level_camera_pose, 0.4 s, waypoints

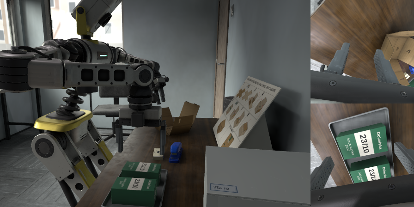R -40 263 650, 0 100 0, 99 0 -16, 110. L 31 257 1339, 21 90 -39, 44 -44 -79, 46. Base. Camera 363, 0 20 98, 100 0 0
R490566413500600500599500484110 L508564585521590461544456421046 B500500500

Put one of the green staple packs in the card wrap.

R490582413500600500599500484110
